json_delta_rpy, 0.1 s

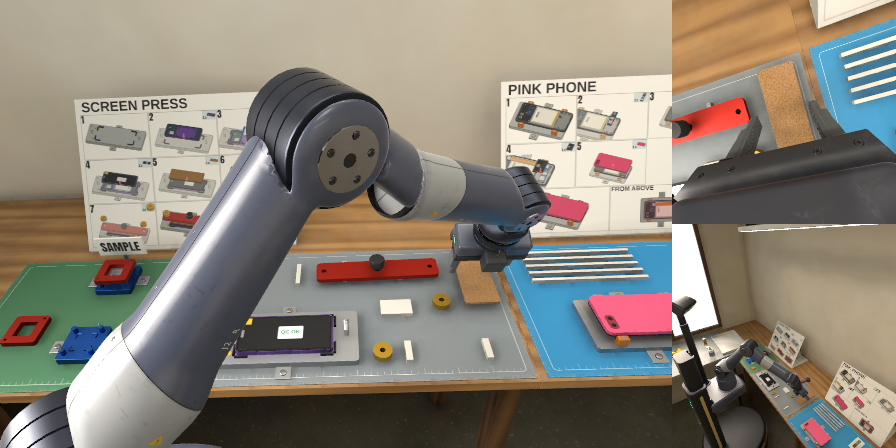R 360 -540 42, 43 -8 -90, -20 -98 -1, 70. Base. Camera -196 -207 596, 79 -13 -60, -20 -98 -4

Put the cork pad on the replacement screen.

{}
